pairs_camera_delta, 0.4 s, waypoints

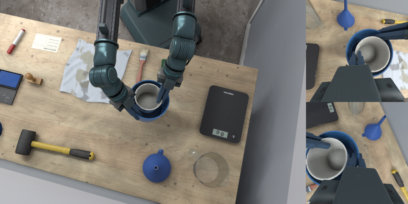R -57 49 966, 39 53 75, -64 74 -19, 7. L 28 -7 967, -25 66 71, -97 -21 -15, 4. Camera 1095, -4 -25 -97

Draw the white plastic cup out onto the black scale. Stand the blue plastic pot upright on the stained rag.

R: position x=-2 y=-6 z=+9 rotation rx=-2.9 ry=-10.5 rz=+2.7 grip=-6 | L: position x=+39 y=-14 z=-22 rotation rx=-3.1 ry=-10.4 rz=+3.0 grip=-4
